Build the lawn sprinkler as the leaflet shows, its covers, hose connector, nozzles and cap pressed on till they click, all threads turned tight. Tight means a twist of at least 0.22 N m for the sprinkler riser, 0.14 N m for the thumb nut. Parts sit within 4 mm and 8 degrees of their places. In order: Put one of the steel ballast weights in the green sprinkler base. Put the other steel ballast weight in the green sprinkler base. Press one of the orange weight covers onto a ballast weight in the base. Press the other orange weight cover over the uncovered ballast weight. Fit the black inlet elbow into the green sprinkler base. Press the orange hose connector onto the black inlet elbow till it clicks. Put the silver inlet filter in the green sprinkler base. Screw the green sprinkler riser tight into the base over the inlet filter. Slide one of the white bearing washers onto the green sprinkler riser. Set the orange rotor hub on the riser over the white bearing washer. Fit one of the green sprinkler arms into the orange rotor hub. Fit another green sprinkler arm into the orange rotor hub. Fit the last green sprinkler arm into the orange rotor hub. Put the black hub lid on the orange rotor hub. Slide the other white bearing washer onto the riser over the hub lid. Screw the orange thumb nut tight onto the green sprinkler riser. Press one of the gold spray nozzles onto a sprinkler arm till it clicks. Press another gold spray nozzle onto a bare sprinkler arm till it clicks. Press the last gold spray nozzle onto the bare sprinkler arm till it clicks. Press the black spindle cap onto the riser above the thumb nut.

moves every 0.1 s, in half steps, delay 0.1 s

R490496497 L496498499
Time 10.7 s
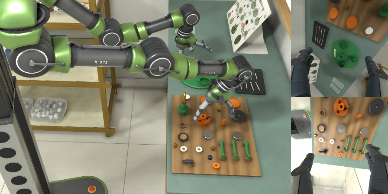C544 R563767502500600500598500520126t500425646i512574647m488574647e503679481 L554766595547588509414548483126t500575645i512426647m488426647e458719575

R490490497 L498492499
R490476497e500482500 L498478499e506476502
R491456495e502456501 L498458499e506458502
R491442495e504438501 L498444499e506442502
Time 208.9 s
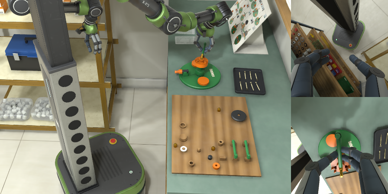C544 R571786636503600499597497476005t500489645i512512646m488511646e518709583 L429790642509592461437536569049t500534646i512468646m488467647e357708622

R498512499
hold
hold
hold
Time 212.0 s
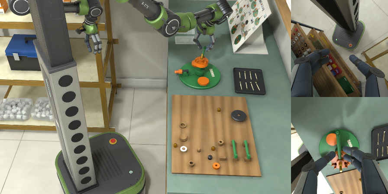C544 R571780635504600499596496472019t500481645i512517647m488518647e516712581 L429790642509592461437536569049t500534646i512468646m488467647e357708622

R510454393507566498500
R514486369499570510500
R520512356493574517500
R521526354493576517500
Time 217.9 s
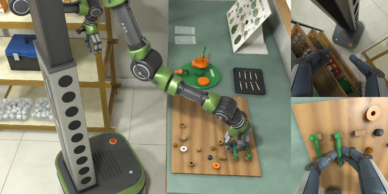C544 R589808495500600500400500506008t500486646i512511647m488511647e497727532 L429790642509592461437536569049t500534646i512468646m488467647e357708622

Rt500517492i500491495m500487494
Rt500518492i500488495m500485494
hold
Rt500516493
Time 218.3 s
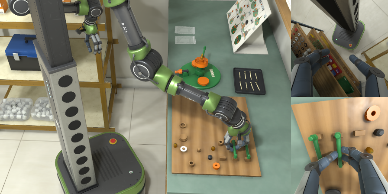C544 R589808495500600500400500506005t500489645i512511646m488511647e497727532 L429790642509592461437536569049t500534646i512468646m488467647e357708622

hold
hold
R498484499
R498468499
R498448501
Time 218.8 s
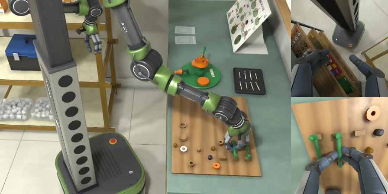C544 R589808495500600500400500506005t500489645i512511646m488511647e497727532 L429790642509592461437536569049t500534646i512468646m488467647e357708622

R498438501
R498450501
hold
hold
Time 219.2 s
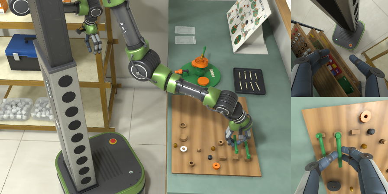C544 R589799495500600500400500506005t500489645i512511646m488511647e495727533 L429790642509592461437536569049t500534646i512468646m488467647e357708622

hold
hold
B496498500
B485492499
B473485499
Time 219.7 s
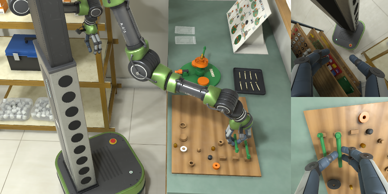C544 R589798494500600500400500506005t500489645i512511646m488511647e495728533 L429790642509592461437536569049t500534646i512468646m488467647e357708622

B466482499
B470484499
B483491499
hold
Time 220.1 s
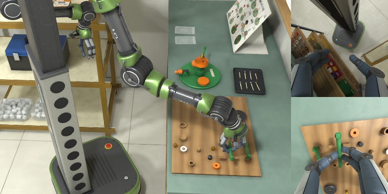C544 R580798482500600500400500506005t500489645i512511646m488511647e486728522 L420790630509592461438536569049t500534646i512468646m488467647e349707611

hold
hold
hold
Rt500515493i500487494m500485493
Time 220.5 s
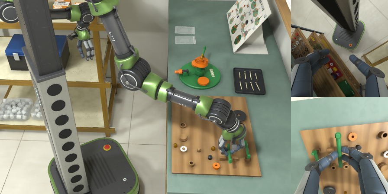C544 R581798483500600499400500506005t500489645i512511646m488511647e486728521 L421790630509591461438536569049t500534646i512468646m488467647e350708609

hold
hold
hold
hold
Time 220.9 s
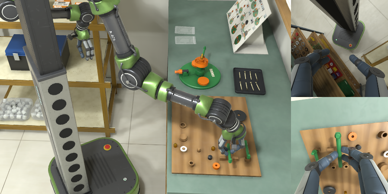C544 R580798481500600500400500506005t500489645i512511646m488510647e486728521 L420790629509592461438536570049t500534646i512468646m488467647e348708610

hold
hold
hold
R493494517500482500500
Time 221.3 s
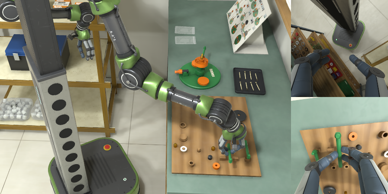C544 R580798482500600500400500506005t500489645i512511646m488510647e486728520 L420790630509592461438536569049t500534646i512468646m488467647e349708610

R489492534500462500500
R486488558500436500500
R484486576500420500500
R483484587500410500500
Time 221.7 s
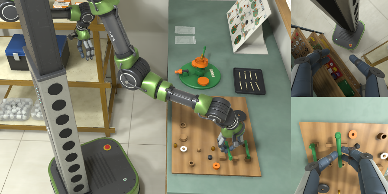C544 R579797486500600499401500489005t500489645i512511646m488510647e485728521 L420790629509592461438536569049t500534646i512468646m488467647e349708610

R482482590501406498500
R482482588502404499500
R482484590502404501500
R482484588502404501500
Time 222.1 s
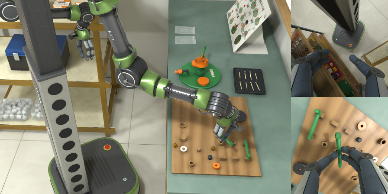C544 R577795500500600499419500441005t500489645i512511646m488510647e483729524 L420790630509592461438536569049t500534646i512468646m488467647e349708610

R482484588502404501500
R482482588502406501500
R482482588502406501500
R482482588500406500500
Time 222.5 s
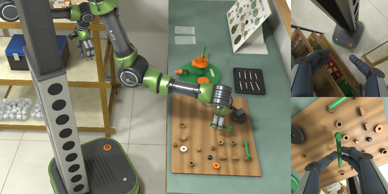C544 R574792515501600499462500408005t500489645i512511646m488510647e485729525 L420790629509592461438536569049t500534646i512468646m488467647e349708610

R480484588500404500500
R480484590500406500500
R479484592499406496500
R478482596496410484500
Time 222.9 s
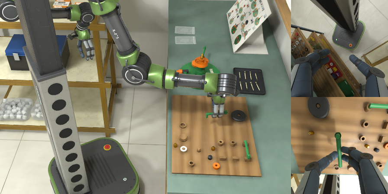C544 R571790529501600499515499401005t500489645i512511646m488510647e488728528 L420790629509592461438536569049t500534646i512468646m488467647e349708610

R475482599494414469500
R473482598492416461500
R472482596489416458500
R476482591486416459500
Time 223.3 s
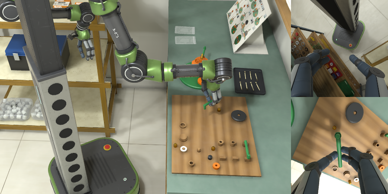C544 R568787545515599499560490421005t500489645i512511646m488510647e484729534 L420790630509592461438536569049t500534646i512468646m488467647e349708610

R477484587486416461500
R480486582485414465500
R481488578484412469500
R482488574481412472500
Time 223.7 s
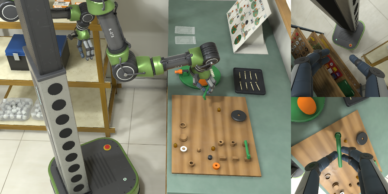C544 R565784560537593504585468459005t500489645i512511646m488510647e474731537 L420790630509592461438536569049t500534646i512468646m488467647e349708610

R483488572478412475500
R483486570477412477500
R484486568474410481500
R484488568474410483500
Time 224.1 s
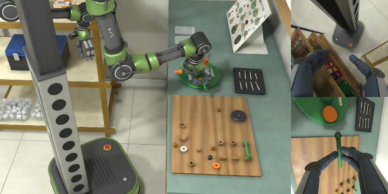C544 R562782573546588515588453508005t500489645i512511646m488510647e471732538 L420790630509592461438536569049t500534646i512468646m488467647e349708610

R486488567471410486500
R488486569470412488500
R488486569467412491500
R487486571466412495500
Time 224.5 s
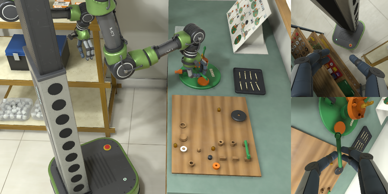C544 R560780584544587524566451557005t500489645i512511646m488510647e471732541 L420790630509592461438536569049t500534646i512468646m488467647e349708610

R487486573463412500500
R487484577462412504500
R484484581461414508500t500514494i500487494m500484493
R485484585460416512500
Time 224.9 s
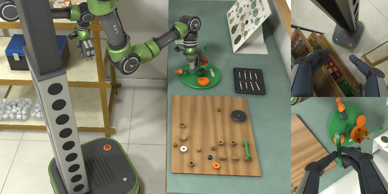C544 R558778596532591525528466590005t500489645i512511646m488510647e476730547 L420790630509592461438536569049t500534646i512468646m488467647e349708610

R484486589460420516500
R486496590461430523500
R485508585464446527500
R489520563470470525500
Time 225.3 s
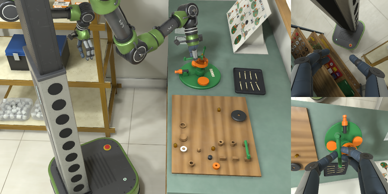C544 R555777610515598514485488598005t500488645i512511646m488510647e483726559 L420790630509592461438536569049t500534646i512468646m488467647e349708610

R493528540478492521500
R495522517
hold
hold
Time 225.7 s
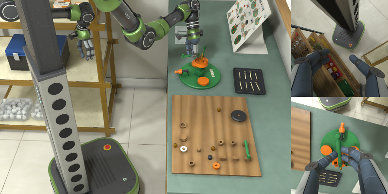C544 R554781619501600500475500597005t500488645i512511646m488510647e491719571 L420790630509592461438536569049t500534646i512468646m488467647e349708610

hold
hold
hold
hold
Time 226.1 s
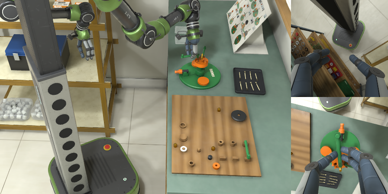C544 R553781619500600500475500597005t500488645i512511646m488510647e492718572 L420790630509592461438536569049t500534646i512468646m488467647e349708610

hold
R499500496
hold
hold
